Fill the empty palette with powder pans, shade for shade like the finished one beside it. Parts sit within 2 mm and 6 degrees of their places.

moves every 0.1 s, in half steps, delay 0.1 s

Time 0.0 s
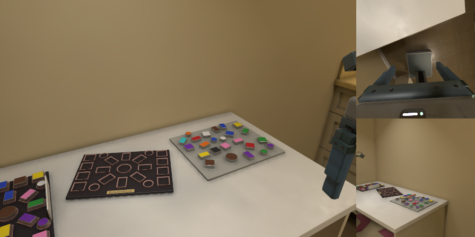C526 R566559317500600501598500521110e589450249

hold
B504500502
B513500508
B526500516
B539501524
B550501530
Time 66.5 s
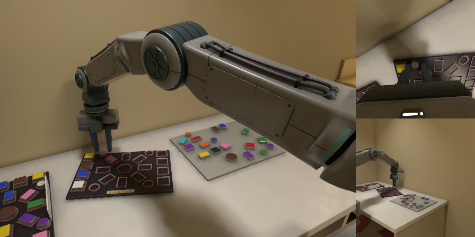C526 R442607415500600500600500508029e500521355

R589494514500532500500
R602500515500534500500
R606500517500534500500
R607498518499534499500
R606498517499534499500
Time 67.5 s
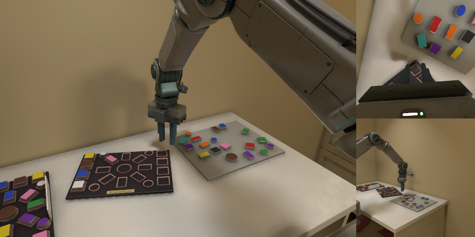C526 R497605424500600500584500446029e523493359

R604506518500534500500
R590510515500530500500
R571514512499526499500
R544510508499518499500
R523508503500510500500
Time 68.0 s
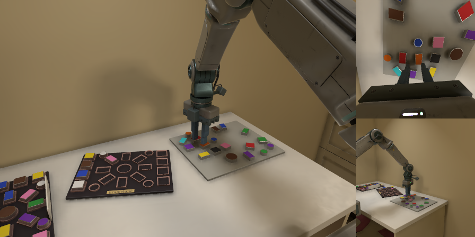C526 R521608427500600500566500425029e531491362

R510504502
R503500500500502500500
R500500500
hold
hold
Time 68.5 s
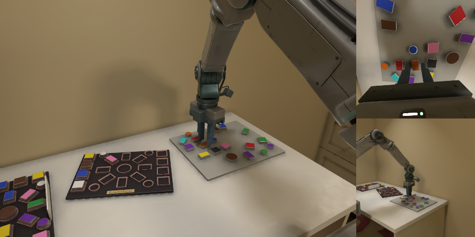C526 R522608428500600500564500423029e531491363

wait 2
R500508500
R500518500
R499518501
R499512501
R500506500
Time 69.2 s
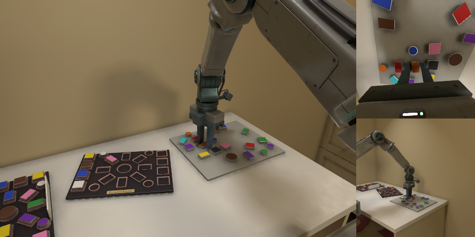C526 R522612428500600500564500423029e531494364

hold
hold
R500500500500500500486
hold
hold
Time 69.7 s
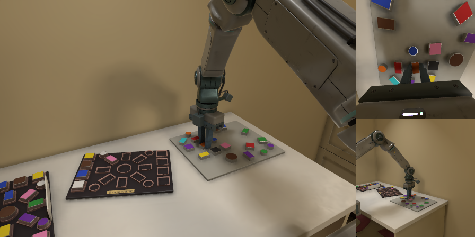C526 R522612428500600500564500423019e531494364

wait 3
R500484500
R497468497
R483462488500498500500
R465468478500496500500
R441480465500494500500
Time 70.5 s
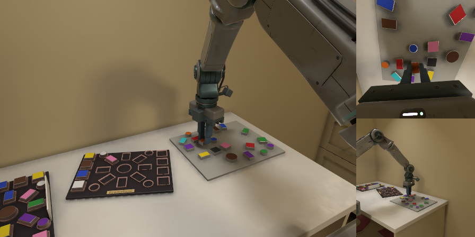C526 R520606426500600500564500423019e530489360

R423492455499494499500
R411498450499492499500
R409498447500492500500
R407498445501494501500
R406500444500494500500
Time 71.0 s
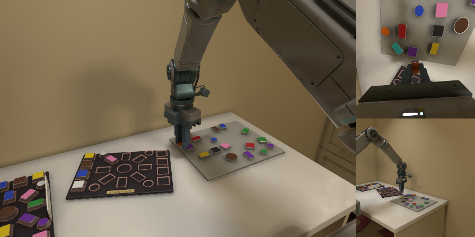C526 R498604414500600500569500428019e519487351

R406502444500494500500
R407502445500492500500
R407500445500492500500
R407500445499494501500
R407504445499494501500
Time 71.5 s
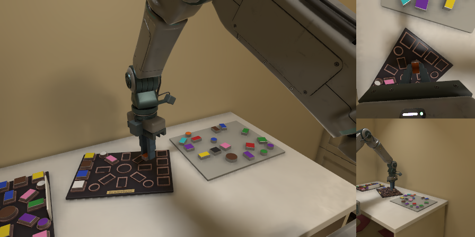C526 R473604399500600500573500432019e507490341

R410506448500492500500
R421510454
R438512465500494500500
R462510478
R480506488
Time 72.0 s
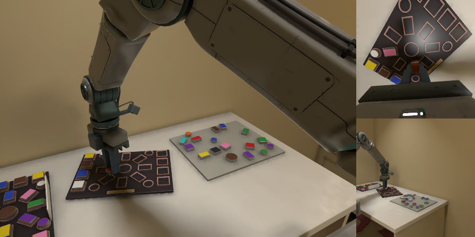C526 R452606388500600500577500437019e498495335

R493502496
hold
R500500500
hold
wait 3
R501510501
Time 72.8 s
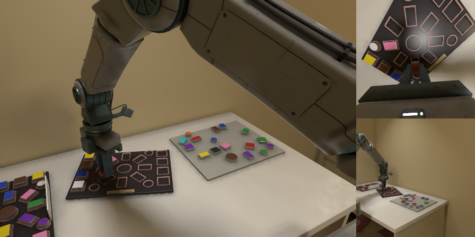C526 R451607387500600500577500437019e498496335

R499520501
R499522501
R500516500
R501510499
R500508500
